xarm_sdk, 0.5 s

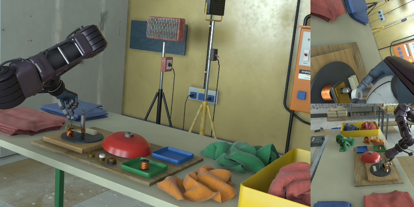R 496 -2 120, 14 -35 -93, 96 29 4, 6, tips 13 26 104, 13 53 105, 6 37 53, -8 35 48, -18 35 43. Base. Camera -644 -1061 505, 84 51 -20, 53 -84 7
arm.set_servo_cartesian([495.7, -1.7, 119.5, 177.6, 21.9, 105.9])
arm.set_gripper_position(68)
arm.move_thumb(12.9, 25.9, 104.0)
arm.move_index(13.1, 52.5, 105.1)
arm.move_middle(5.8, 37.3, 53.2)
arm.move_ring(-7.9, 34.9, 47.6)
arm.move_little(-18.2, 34.9, 42.7)
base.move(0.0, 0.0, 0.0)

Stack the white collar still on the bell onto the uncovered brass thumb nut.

arm.set_servo_cartesian([444.8, -95.0, 94.6, 177.8, 22.2, 101.1])
arm.set_gripper_position(0)
arm.move_thumb(13.7, 32.4, 102.2)
arm.move_index(14.2, 45.2, 102.8)
arm.move_middle(5.8, 37.3, 53.5)
arm.move_ring(-8.5, 35.5, 47.5)
arm.move_little(-17.7, 34.3, 43.2)
base.move(0.1, 0.0, 0.0)
